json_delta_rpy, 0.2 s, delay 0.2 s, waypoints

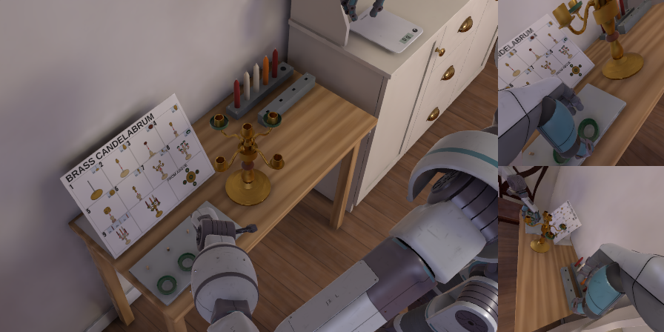R 614 -375 405, -1 0 -100, 64 77 -1, 37, tips 22 29 153, 30 87 155, 5 87 155. L 575 344 52, 1 -2 -100, -92 38 -2, 67, tips 21 -14 153, 30 -102 155, 6 -102 155. Base. Camera -68 888 1485, 41 -45 -79, -75 -67 -1

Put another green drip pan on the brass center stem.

{"right": {"position": {"x": 0.1, "y": 0.0, "z": 0.3}, "thumb": {"thumb_x": -0.2, "thumb_y": 0.1, "thumb_z": 0.0}, "middle": {"middle_x": 0.0, "middle_y": 0.1, "middle_z": 0.0}}, "left": {"position": {"x": -2.4, "y": 0.3, "z": -29.3}, "rotation": {"roll": -0.1, "pitch": -0.1, "yaw": -0.1}, "thumb": {"thumb_x": 0.1, "thumb_y": -0.1, "thumb_z": 0.0}, "index": {"index_x": 0.0, "index_y": -0.2, "index_z": 0.0}, "middle": {"middle_x": 0.0, "middle_y": -0.2, "middle_z": 0.0}}, "base": {"forward": 0.0, "left": -0.2, "turn_left": 0.0}}
